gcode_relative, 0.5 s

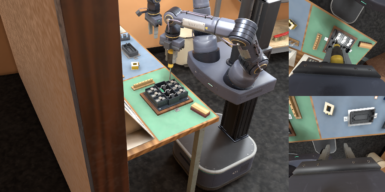R 339 -290 1028, 0 0 -100, 0 -100 0, 45. L 417 16 1062, 0 1 -100, -39 92 0, 29. Base. Camera 1146 1092 1915, -36 -67 -64, -88 48 0

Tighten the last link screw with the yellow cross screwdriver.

T2 G91 G1 X0.6 Y-0.3 Z6.9 A0.3 B0.2 C-1.2 S0.3
